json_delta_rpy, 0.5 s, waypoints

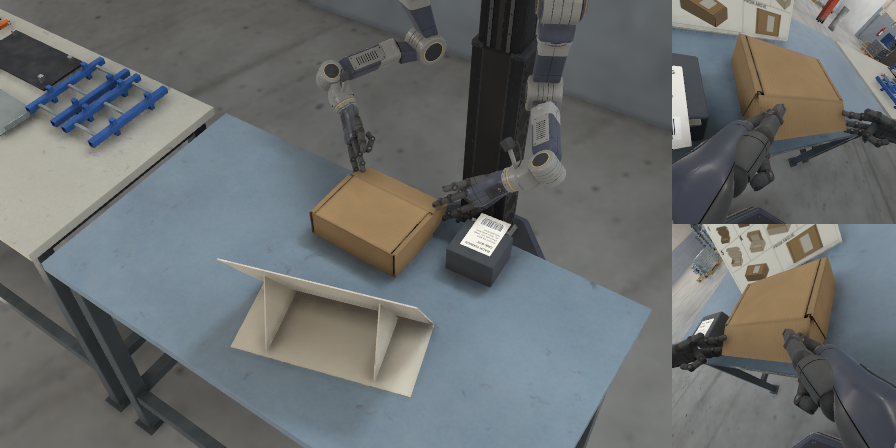R 332 -113 935, -30 85 -43, 93 15 -34, 0, tips 56 103 74, 31 142 99, 6 36 72, -17 145 98, -39 121 88. L 341 124 934, -35 -83 -44, -92 21 34, 0, tips 57 -103 74, 32 -140 100, 6 -36 73, -17 -142 101, -40 -123 86. Base. Camera 1564 762 2284, -51 -44 -74, -59 80 -7

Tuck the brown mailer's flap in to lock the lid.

{"right": {"position": {"x": -0.3, "y": -9.2, "z": -25.8}, "rotation": {"roll": -4.2, "pitch": -10.3, "yaw": 6.2}, "thumb": {"thumb_x": -0.2, "thumb_y": -0.3, "thumb_z": 0.3}, "index": {"index_x": -4.6, "index_y": 2.1, "index_z": -2.1}, "middle": {"middle_x": 0.0, "middle_y": -0.1, "middle_z": 0.0}, "ring": {"ring_x": -0.1, "ring_y": 0.0, "ring_z": 0.1}, "little": {"little_x": -0.1, "little_y": 1.0, "little_z": -0.7}}, "left": {"position": {"x": 0.2, "y": 5.3, "z": -25.4}, "rotation": {"roll": 3.6, "pitch": -10.1, "yaw": -4.6}, "thumb": {"thumb_x": 0.9, "thumb_y": 0.0, "thumb_z": 0.3}, "index": {"index_x": -5.1, "index_y": -2.4, "index_z": -3.3}, "middle": {"middle_x": 0.0, "middle_y": -0.1, "middle_z": 0.0}, "ring": {"ring_x": -0.4, "ring_y": -2.6, "ring_z": -3.8}, "little": {"little_x": -0.4, "little_y": 0.4, "little_z": -0.1}}, "base": {"forward": 0.1, "left": 0.0, "turn_left": 0.0}}
